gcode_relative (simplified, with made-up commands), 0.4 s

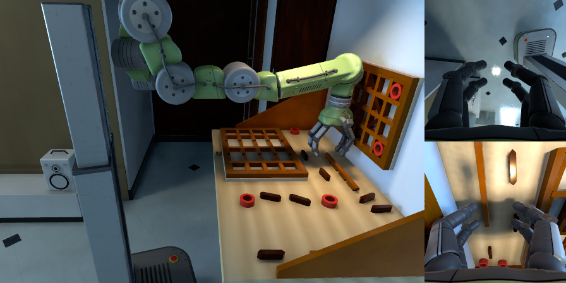R 608 -293 52, -1 1 -100, -96 27 1, 62, tips 19 -39 146, 18 39 147, -18 39 147, -18 -39 147. L 205 481 57, 1 0 -100, -18 -98 0, 30, tips 18 23 147, 18 -23 147, -18 -23 147, -18 23 147. Base. Camera 20 -927 445, 27 86 -43, 96 -29 1

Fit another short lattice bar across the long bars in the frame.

T1 G91 G1 X0.4 Y0.0 Z-2.2 A-0.1 B0.0 C0.2 S61.6
T2 G91 G1 X0.0 Y0.0 Z0.0 A0.0 B0.0 C0.0 S29.8
